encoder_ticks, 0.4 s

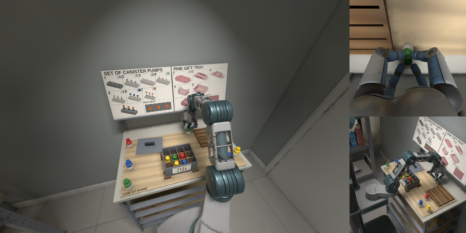R joints 34 -31 30 85 -1 55 -48, 674 -118 88, 16 0 -99, 69 72 11, 30, tips 0 -25 157, 24 0 157, 0 24 157, -25 0 157. Torso joints 577. Base. Camera 25 143 704, 78 -18 -60, -22 -97 0
2438,1699,2392,3019,2032,2679,1499,30,0,-25,157,24,0,157,0,24,157,-25,0,157,577,0,0,2048

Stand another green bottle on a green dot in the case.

2438,1699,2392,3019,2032,2679,1499,19,0,-19,156,17,0,155,0,17,155,-17,0,156,577,0,0,2048
